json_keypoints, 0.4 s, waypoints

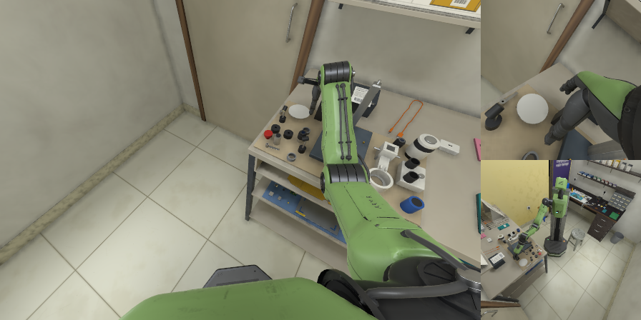R 698 -354 103, 13 -6 -99, 88 -45 14, 96, tips 15 -10 124, 24 102 125, 6 104 126, -10 41 66. Base. Camera 122 -8 574, 57 -6 -82, -11 -99 0
{"arm": {"points": [683.1, -346.9, 221.8, 647.0, -327.6, 95.0, 749.4, -379.6, 110.9], "thumb": [15.1, -9.9, 123.7], "index": [23.9, 102.4, 125.4], "middle": [5.9, 104.2, 125.5], "ring": [-9.9, 40.6, 66.5]}, "base": [0.0, 0.0, 0.000]}

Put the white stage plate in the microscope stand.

{"arm": {"points": [740.1, -329.3, 175.9, 687.1, -307.6, 55.6, 794.5, -351.6, 56.3], "thumb": [15.1, -10.1, 124.0], "index": [23.9, 103.2, 125.4], "middle": [5.9, 103.8, 125.8], "ring": [-9.9, 40.6, 66.6]}}
